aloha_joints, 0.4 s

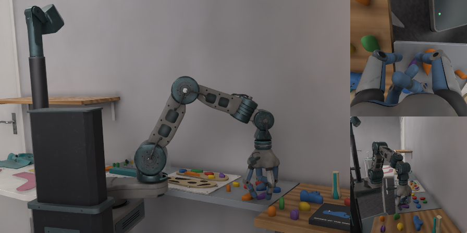R joints 74 -2 22 99 0 60 -103, 224 -535 27, 0 0 -100, 86 51 0, 0, tips 0 -34 158, 35 0 158, 0 -24 98, 16 0 129. Torso joints 502. Base. Camera -1169 -704 464, 94 33 -11, 33 -94 -5
[1.297, -0.034, 0.376, 1.732, 0.000, 1.038, -1.796, 0.00, 0.000, -0.034, 0.158, 0.035, 0.000, 0.158, 0.000, -0.024, 0.098, 0.016, 0.000, 0.129, 0.502, 0.000, 0.000, 0.000]

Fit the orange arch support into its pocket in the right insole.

[1.289, -0.036, 0.376, 1.763, 0.004, 1.002, -1.788, 0.00, 0.000, -0.035, 0.158, 0.035, 0.000, 0.158, 0.000, -0.023, 0.099, 0.017, 0.000, 0.128, 0.502, 0.000, 0.000, 0.000]
